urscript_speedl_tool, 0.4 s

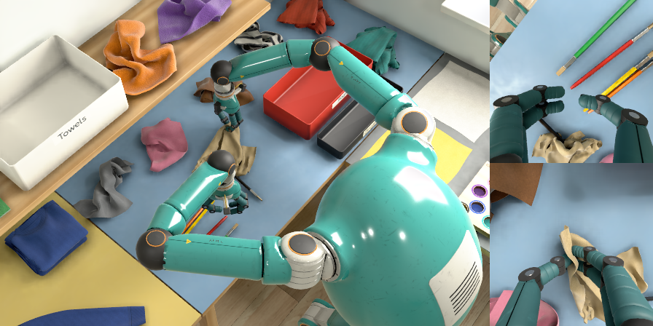R -111 1583 1250, 1 100 -3, 75 -3 -66, 0, tips 0 -5 143, 12 6 145, -12 6 145. L -112 1554 917, -1 100 0, -100 -1 -8, 18, tips 0 18 130, 12 -17 130, -12 -17 131. Base. Camera 1614, -3 82 57, 100 4 0

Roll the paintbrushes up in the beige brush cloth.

speedl(in_tool([0.000, 0.000, 0.000, 0.00, 0.00, 0.00]), a=5) # right
rq_move(255) # right
set_thumb([0.000, 0.000, 0.000]) # right
set_index([0.000, 0.000, 0.000]) # right
set_middle([0.000, 0.000, 0.000]) # right
speedl(in_tool([-0.100, -0.067, 0.003, 0.01, 0.00, -0.64]), a=5) # left
rq_move(218) # left
set_thumb([0.000, 0.000, 0.000]) # left
set_index([0.000, 0.000, 0.000]) # left
set_middle([0.000, 0.000, 0.000]) # left
set_base([0.000, 0.000, 0.000])
